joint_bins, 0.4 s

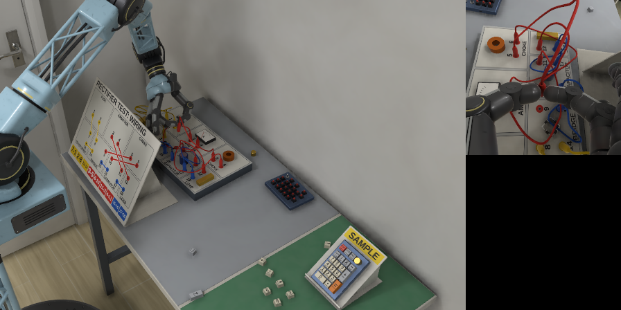R joints -7 57 26 93 -58 84 -114, 670 101 138, -13 -75 -65, -99 8 10, 3, tips 0 -16 160, 30 95 176, 0 11 160, -30 95 176. Torso joints 582. Base. Camera -204 -1207 1358, 49 58 -65, 76 -64 1

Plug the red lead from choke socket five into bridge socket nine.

125 132 127 126 128 132 126 0 128 128 128 128 128 128 128 128 128 128 128 128 126 128 128 128
